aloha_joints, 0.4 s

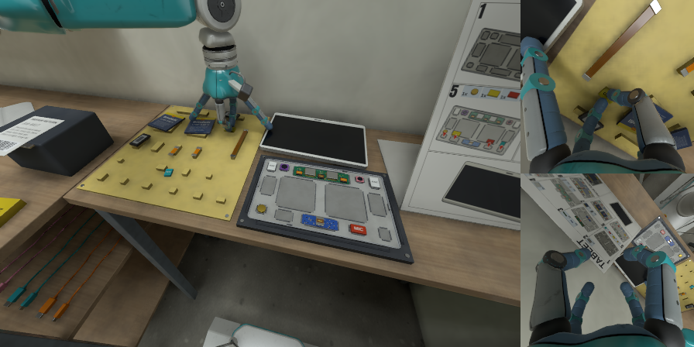R joints 117 52 -85 98 110 -102 -23, 442 -182 382, 10 -26 -96, 1 97 -26, 60, tips 0 -37 123, 36 0 123, 0 36 123, -36 0 123. L joints 59 31 -59 73 65 -85 48, 526 175 14, 0 -1 -100, -100 0 0, 4, tips 0 9 122, 92 0 113, 0 -8 122, -91 0 113. Torso joints 430. Base. Head 13 46. Camera 156 18 259, 68 16 -72, 22 -97 0
[1.036, 0.547, -1.037, 1.267, 1.138, -1.490, 0.836, 0.03, 0.000, 0.009, 0.122, 0.092, 0.000, 0.113, 0.000, -0.008, 0.122, -0.091, 0.000, 0.113, 2.044, 0.914, -1.476, 1.707, 1.911, -1.781, -0.394, 0.47, 0.000, -0.037, 0.123, 0.036, 0.000, 0.123, 0.000, 0.036, 0.123, -0.036, 0.000, 0.123, 0.430, 0.000, 0.000, 0.000, 0.227, 0.797]

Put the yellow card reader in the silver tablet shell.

[1.046, 0.570, -1.022, 1.369, 1.149, -1.547, 0.906, 0.02, 0.000, 0.009, 0.122, 0.092, 0.000, 0.112, 0.000, -0.007, 0.121, -0.091, 0.000, 0.112, 2.044, 0.915, -1.476, 1.708, 1.912, -1.781, -0.393, 0.47, 0.000, -0.036, 0.123, 0.037, 0.000, 0.123, 0.000, 0.037, 0.123, -0.037, 0.000, 0.123, 0.430, 0.000, 0.000, 0.000, 0.224, 0.795]
